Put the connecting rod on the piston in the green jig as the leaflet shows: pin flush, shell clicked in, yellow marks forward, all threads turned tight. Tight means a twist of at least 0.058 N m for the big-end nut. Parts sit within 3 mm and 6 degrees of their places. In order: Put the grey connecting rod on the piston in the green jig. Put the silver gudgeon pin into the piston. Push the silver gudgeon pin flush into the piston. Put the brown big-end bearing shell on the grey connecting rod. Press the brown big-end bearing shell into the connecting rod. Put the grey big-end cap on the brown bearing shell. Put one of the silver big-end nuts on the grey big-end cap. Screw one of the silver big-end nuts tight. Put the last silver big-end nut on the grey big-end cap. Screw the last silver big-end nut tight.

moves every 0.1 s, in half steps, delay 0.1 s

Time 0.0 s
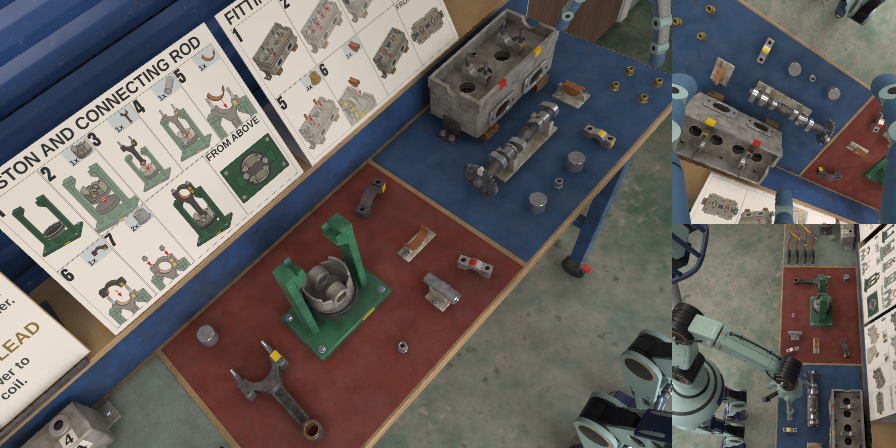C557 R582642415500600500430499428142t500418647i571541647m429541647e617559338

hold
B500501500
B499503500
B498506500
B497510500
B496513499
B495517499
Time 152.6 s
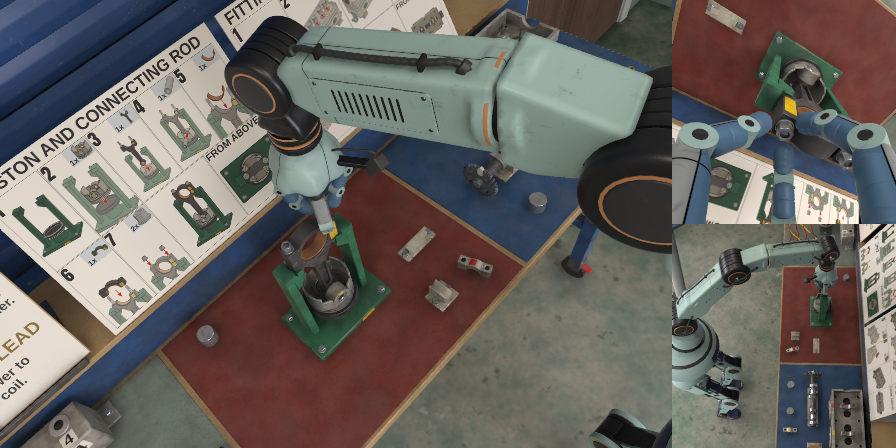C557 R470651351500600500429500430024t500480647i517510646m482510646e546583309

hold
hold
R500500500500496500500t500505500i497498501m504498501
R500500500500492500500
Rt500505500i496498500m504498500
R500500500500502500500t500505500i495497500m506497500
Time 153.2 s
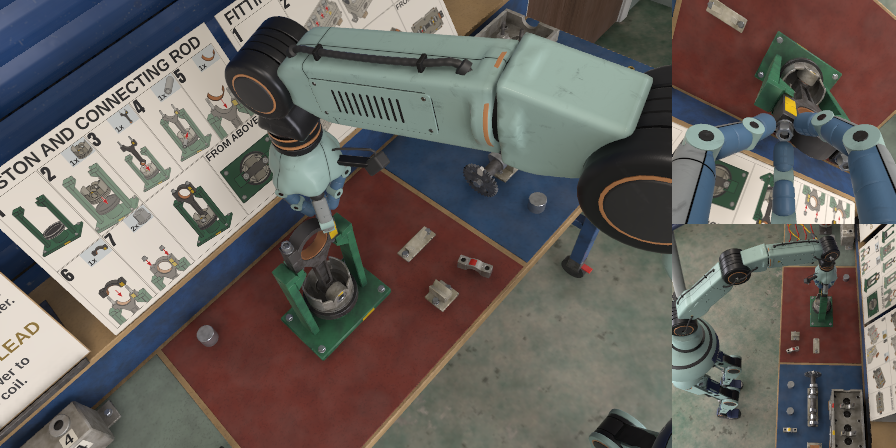C557 R470651351500600500431500428016t500485647i515508647m486508647e546583309

R500500500500510500500t500505500i495497500m506497500
R500500500500518500500t500505500i495497500m505497500
R500500500500536500500t500501499i499499499m503499498
R500502500500556500500t500507496i491495495m510494494
R500502500500578500500t500512493i484491490m517490489
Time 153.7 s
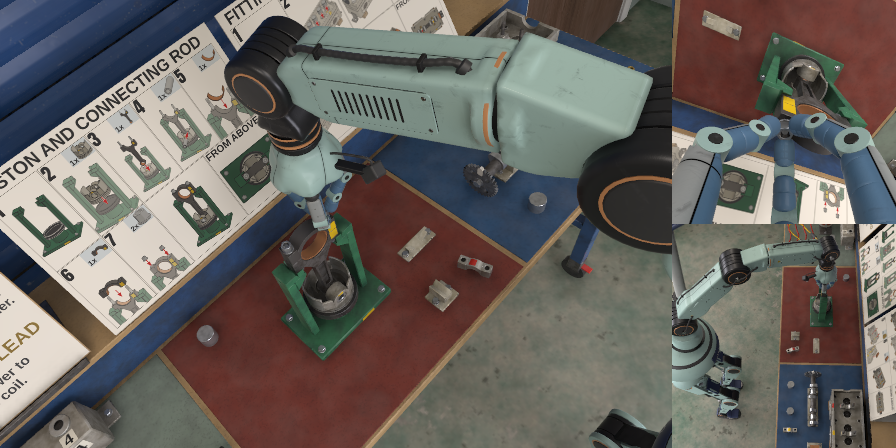C557 R470651351500600500414500450009t500488647i512506647m489507647e546583309

R500500500500596500500t500516491i480489486m520487486
R500500500499606502500t500516491i479489486m520487486
R500500500499608502500
R500498500500608500500i480490487
R500498500500606500500
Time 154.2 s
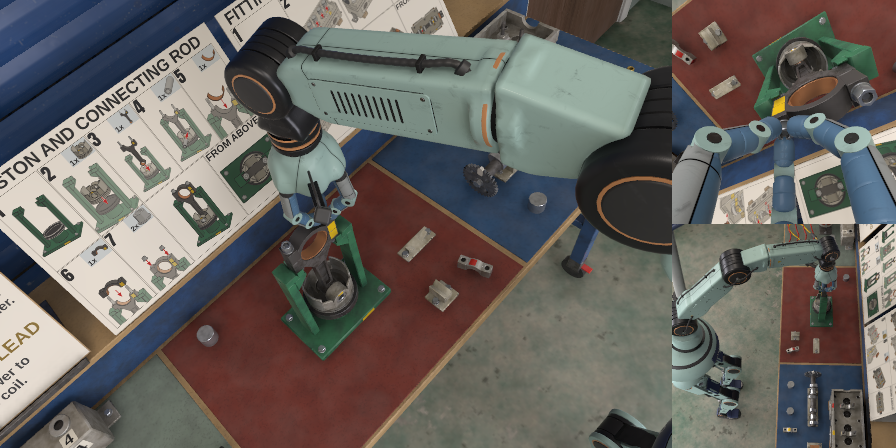C557 R470651351500600500410500543007t500489646i511505646m490506647e546584309

R500498500500608500500
R501498498502608501500
R500498500502606501500
R500498500499608502500
R500498500499608502500
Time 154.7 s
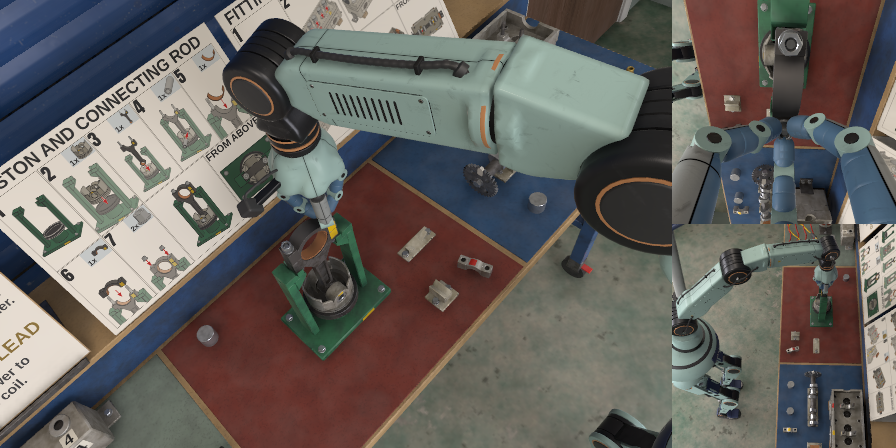C557 R470651351500600500490500600007t500489646i511506646m490506647e546584309

R500498500502608501500
R500498500502608501500
R500498500500602500500
R500498500500562500500
R500498500500522500500
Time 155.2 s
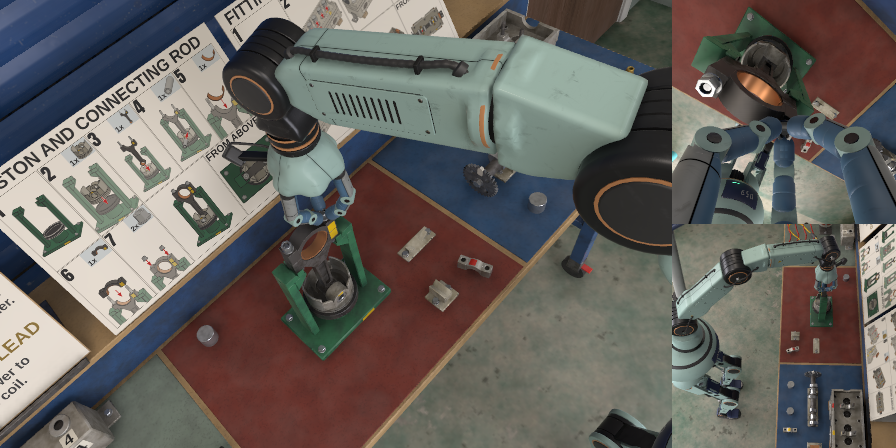C557 R470651351500600500570500571007t500489646i511506646m490506647e546584309

Rt500513493i482492489m517489489
Rt500511494i485494491m514490491
Rt500508496i489495494m511492494
R500496500t500503499i496498498m504497498
R500494500t500499500i501500500m500501500
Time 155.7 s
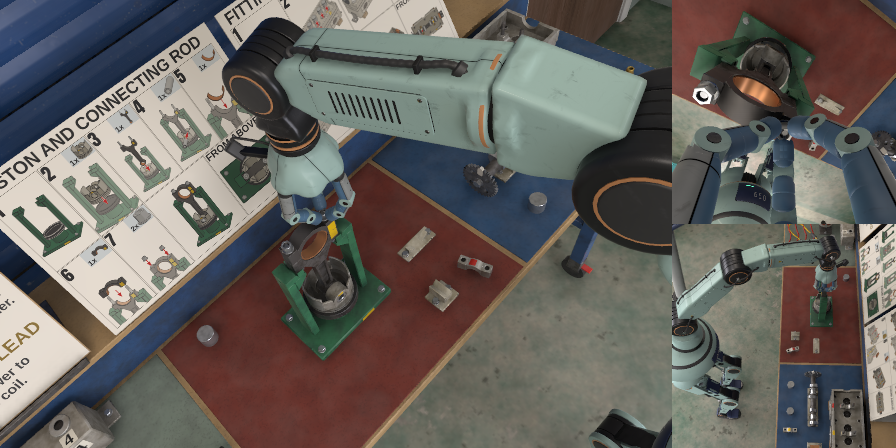C557 R470651351500600500571500570008t500488646i511506647m489506647e546584309

R500492500t500497500i503501500m498502500
R500490500502498501500t500495499i504502499m496502499
R500494500500482500500t500493500i506503500m494504499
R500498500500458500500i504503500m495503499
R502500501500428500500m497502500
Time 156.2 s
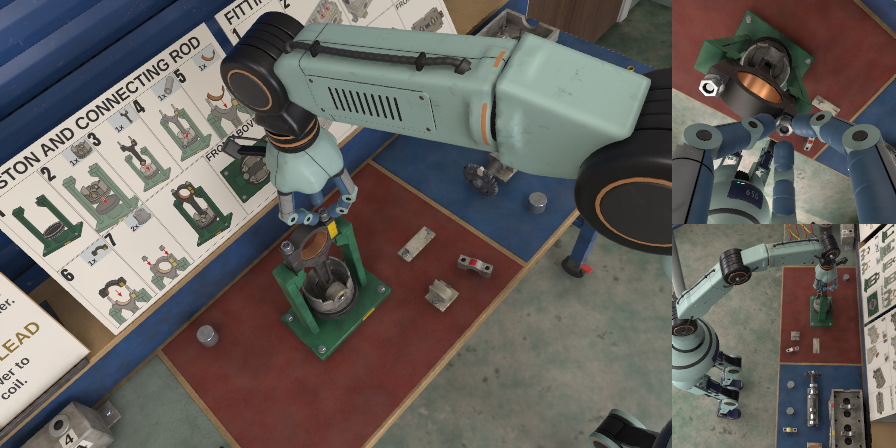C557 R470649351500600500559500580022t500481647i516509646m484510646e546584309

R503500500500402500500
R501500498498390499500
R500500500498390499500
R499500502500390500500
R500500500500388500500
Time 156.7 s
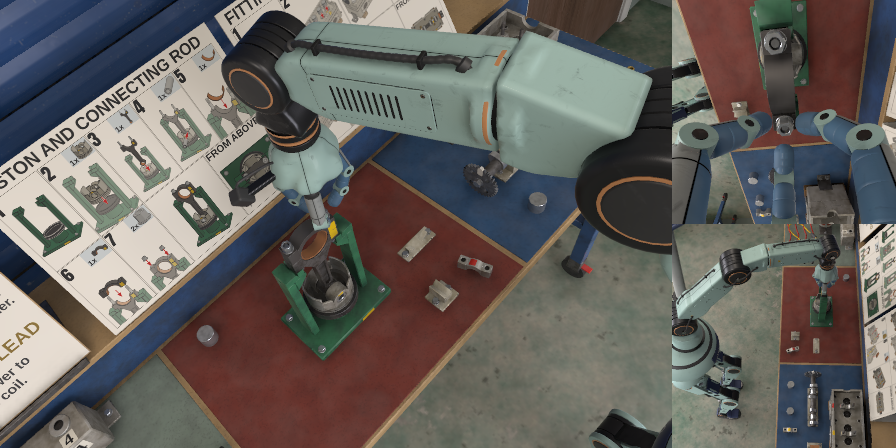C557 R470649351500600500465500593024t500480647i517510646m483510647e546583309

R501500498501388498500
R500500500501388498500
R500500500500390500500
R500500500498390499500
R502500501500388500500
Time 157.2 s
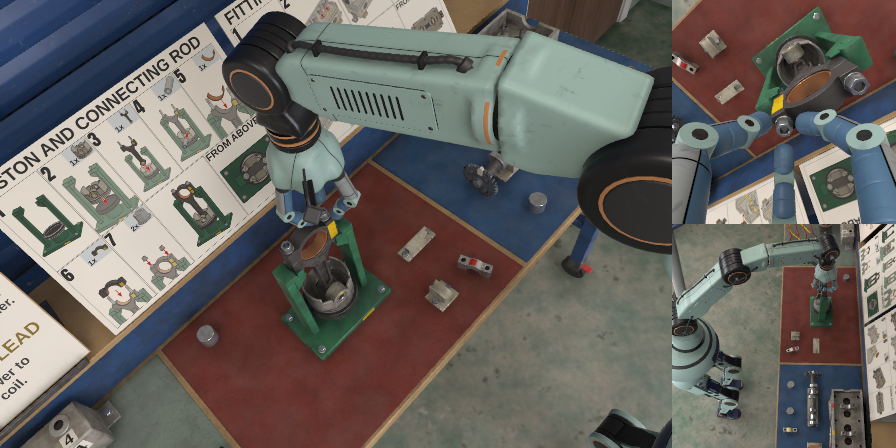C557 R470649351500600500401500515024t500480647i517510646m483510647e546583309

R499502502500388500500
R500500500501390498500
R500502500501394498500
R500506500500434500500
R500510500500478500500
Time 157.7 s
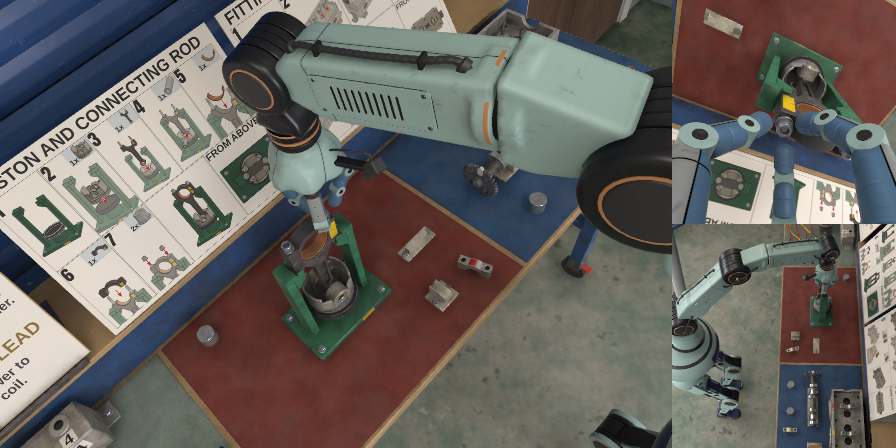C557 R470650351500600500428500431024t500480647i517510646m483510647e546583309

hold
R500502500
hold
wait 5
R500502500500494500500t500505500i496498500m504497500
R500502500500492500500
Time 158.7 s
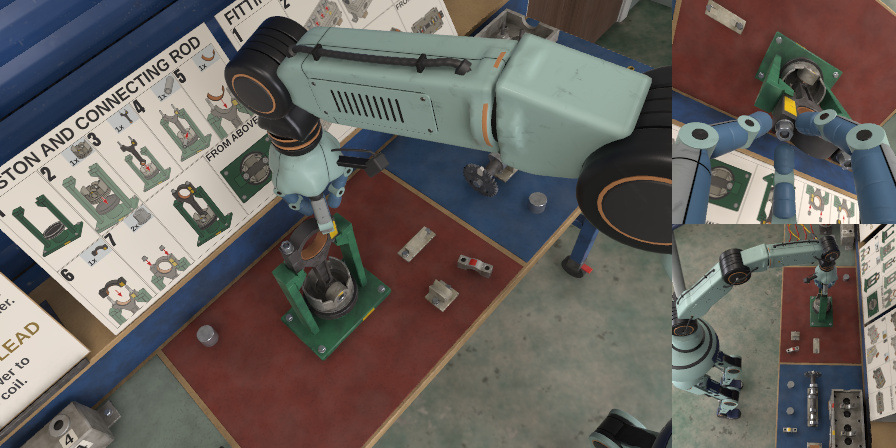C557 R470651351500600500429500430024t500480647i517510646m483510647e546583309

Rt500505500i496498500m504497500
R500500500500502500500t500505500i496497500m505498500
R500500500500510500500t500505500i496497500m505498500
R500500500500518500500t500505500i496497500m505498500
R500500500500534500500t500501499i499499499m502499499
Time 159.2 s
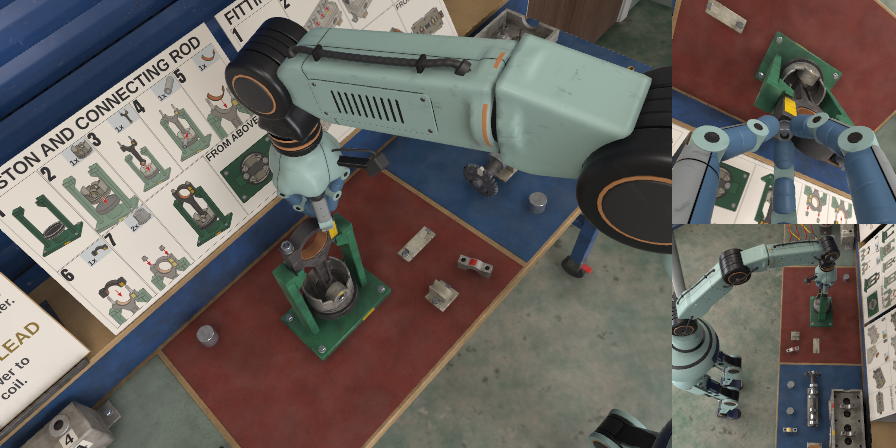C557 R470651351500600500426500433010t500488647i512507647m488507648e546583309

R500500500500554500500t500507496i491495495m509494495
R500502500500578500500t500513492i484491489m516490489
R500500500500596500500t500516491i479489486m520487486
R500498500500602500500
R500498500499604502500i480490487
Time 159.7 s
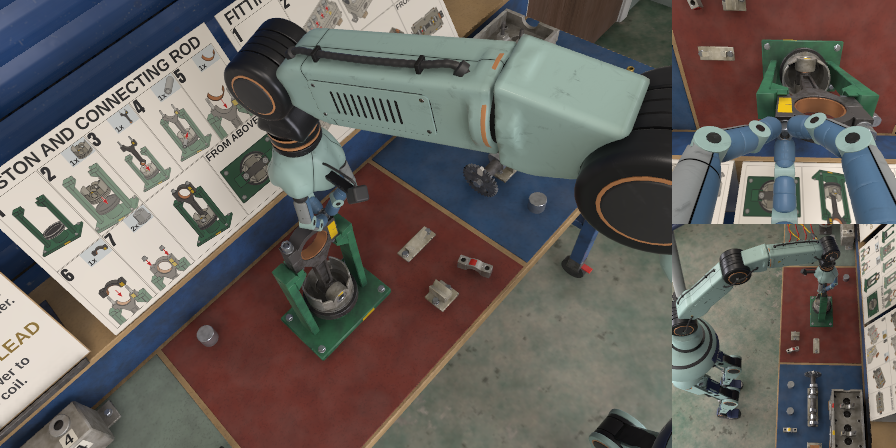C557 R470651351500600500400500492007t500489646i511506646m490506646e546584309

R500498500500604503500
R500498500500606500500
R500500500500606500500
R500500500500604500500
R500500500500594500500
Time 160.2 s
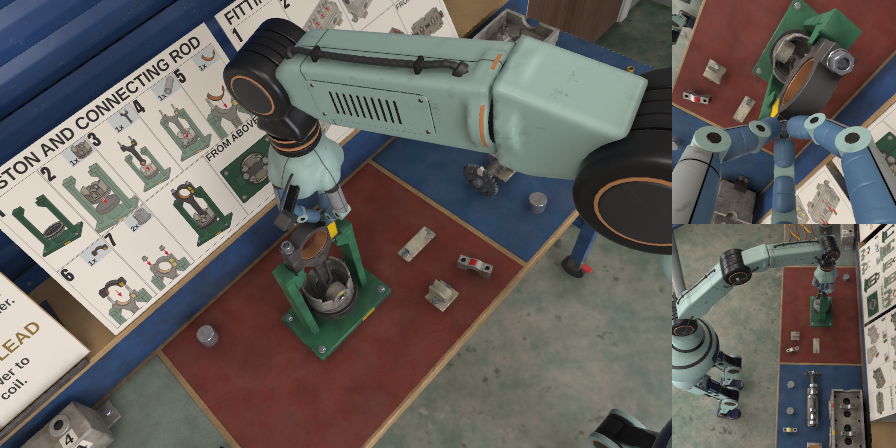C557 R470651351500600500440500580007t500489646i511505646m490506646e546584309

R500502500502584501500
R500502500502572501500
R500502500499560502500
R498502499499550502500t500513493i481495490m513487490
R498500499500538500500t500511494i483497491m511487491
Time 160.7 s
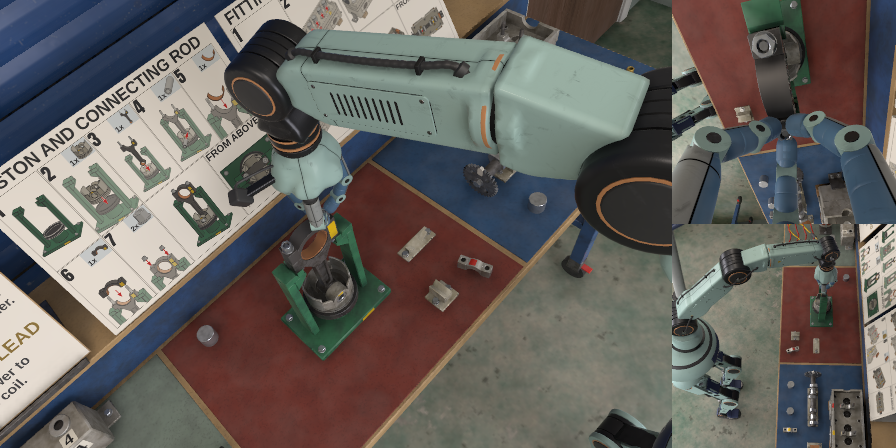C557 R470651351500600500505500600007t500489646i512503646m492508646e546584309

R497502500500522500500t500513493i480496489m512485490
Rt500514492i477495487m513483488
Rt500515492i476495487m514482488
Rm514481487
Rt500511494i481497490m512489491
R499500502500496500500t500504498i493499497m504495497
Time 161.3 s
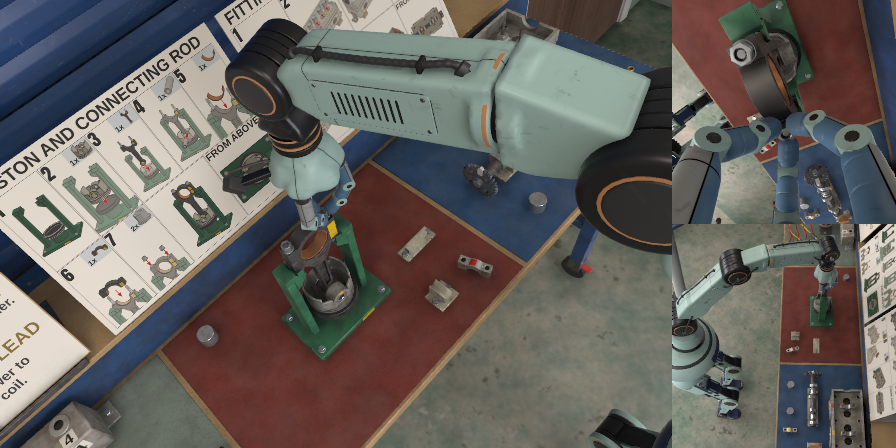C557 R470651351500600500518500598008t500489646i513503646m492509646e546584309

R499498502500492500500t500499500i501500500m499500500
R500496500500494500500t500497500i503501500m497501500
R500492500500496500500t500495500i504503500m496502500
R498490499t500491500i506506500m491502500
R500490500i504506500m492501500
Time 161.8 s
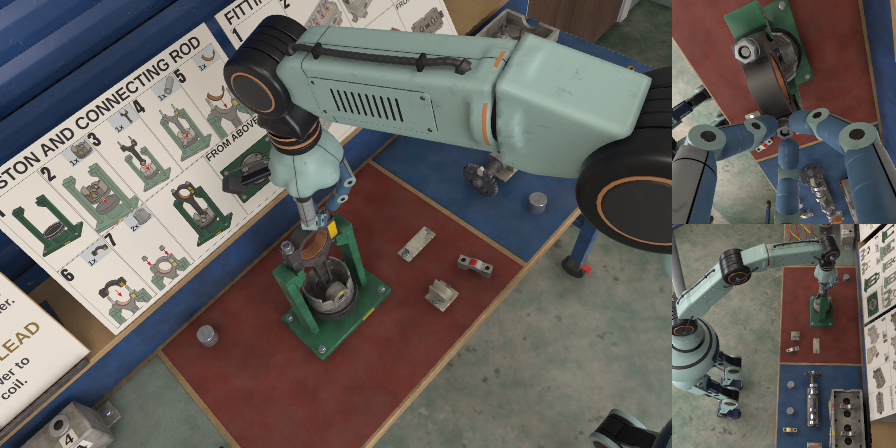C557 R470650351500600500514500599018t500483646i517506646m488511646e546584309

R500492500i502504500
R500492500t500499500i500502500m497499500
hold
R500498500
hold
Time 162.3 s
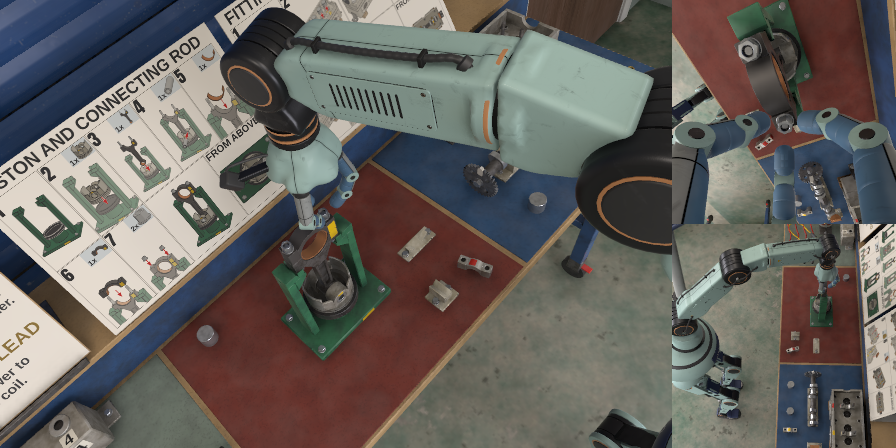C557 R470648351500600500513500599027t500479646i519510646m482511646e546584309

hold
R501488498t500493500i505504500m494503500
R504474495t500485500i513508500m487508500
R520464480i512507500
R538460463
R555462447
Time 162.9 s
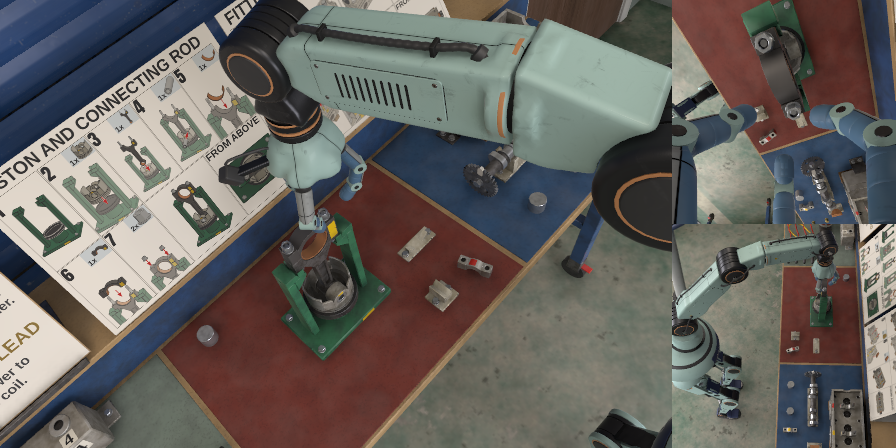C557 R474641347500600500513500599054t500464646i530517647m470518646e551578305

R563468437
R551478449
R535486464
R518494483
R505498496
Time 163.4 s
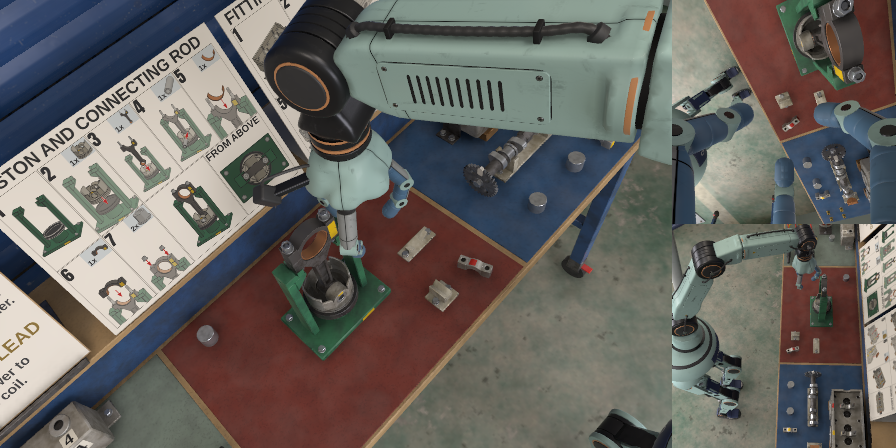C557 R486636335499600500513500599056t500464646i531518647m469519646e564568297

hold
hold
hold
hold
hold
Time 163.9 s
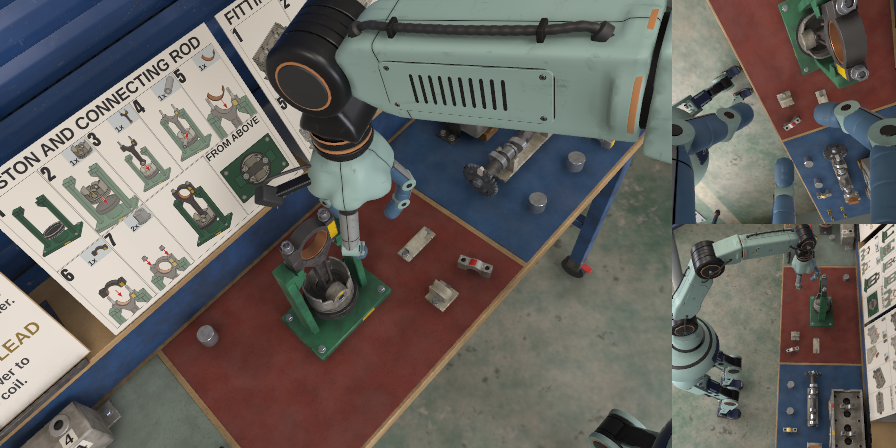C557 R486636335500600500513500599056t500464646i531518647m469519646e564568297

hold
hold
hold
hold
hold
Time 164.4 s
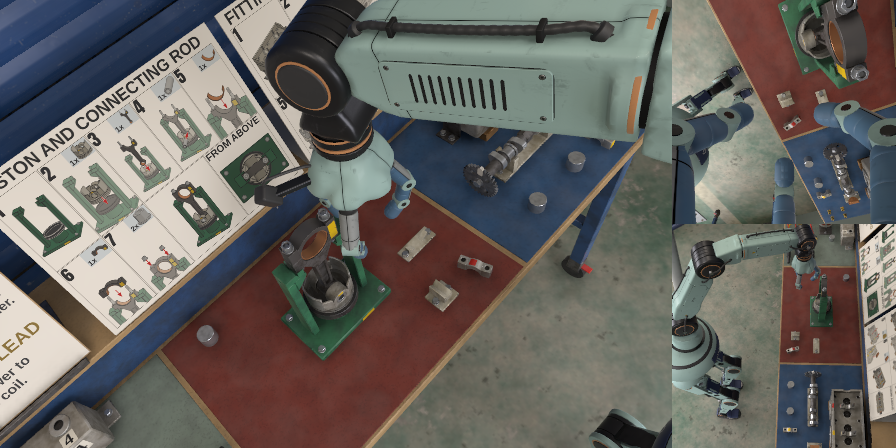C557 R486636335500600500513500599056t500464646i531518647m469519646e564568297

done
